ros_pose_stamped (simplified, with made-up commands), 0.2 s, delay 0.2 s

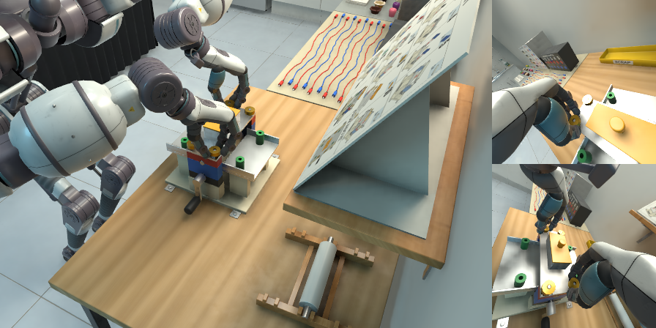R 729 -100 974, 1 0 -100, 56 83 1, 20, tips 21 40 153, 34 80 154, 9 81 154. L 667 91 974, 0 -1 -100, -55 -83 0, 19, tips 20 -38 152, 34 -78 154, 8 -76 153. Base. Camera 1121 -716 1607, -32 65 -68, 89 45 1
right_pose: {position: {x: 0.7286, y: -0.0999, z: 0.9742}, orientation: {x: 0.295, y: 0.955, z: 0.002, w: 0.006}}
right_gripper: {position: 0.0204}
right_thumb: {thumb_x: 0.0209, thumb_y: 0.0396, thumb_z: 0.1527}
right_index: {index_x: 0.0336, index_y: 0.0800, index_z: 0.1544}
right_middle: {middle_x: 0.0092, middle_y: 0.0808, middle_z: 0.1543}
left_pose: {position: {x: 0.6671, y: 0.0913, z: 0.9741}, orientation: {x: 0.957, y: -0.290, z: 0.003, w: 0.003}}
left_gripper: {position: 0.0191}
left_thumb: {thumb_x: 0.0196, thumb_y: -0.0377, thumb_z: 0.1523}
left_index: {index_x: 0.0343, index_y: -0.0784, index_z: 0.1543}
left_middle: {middle_x: 0.0083, middle_y: -0.0761, middle_z: 0.1530}
base: {forward: 0.0000, left: 0.0000, turn_left: 0.000}

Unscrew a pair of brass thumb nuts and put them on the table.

right_pose: {position: {x: 0.7275, y: -0.0983, z: 0.9748}, orientation: {x: 0.462, y: 0.887, z: 0.003, w: 0.003}}
right_gripper: {position: 0.0243}
right_thumb: {thumb_x: 0.0210, thumb_y: 0.0381, thumb_z: 0.1515}
right_index: {index_x: 0.0336, index_y: 0.0829, index_z: 0.1536}
right_middle: {middle_x: 0.0092, middle_y: 0.0836, middle_z: 0.1533}
left_pose: {position: {x: 0.6667, y: 0.0928, z: 0.9751}, orientation: {x: 0.875, y: -0.485, z: -0.002, w: 0.001}}
left_gripper: {position: 0.0229}
left_thumb: {thumb_x: 0.0206, thumb_y: -0.0380, thumb_z: 0.1511}
left_index: {index_x: 0.0343, index_y: -0.0810, index_z: 0.1543}
left_middle: {middle_x: 0.0078, middle_y: -0.0790, middle_z: 0.1530}
base: {forward: 0.0001, left: -0.0001, turn_left: 0.000}
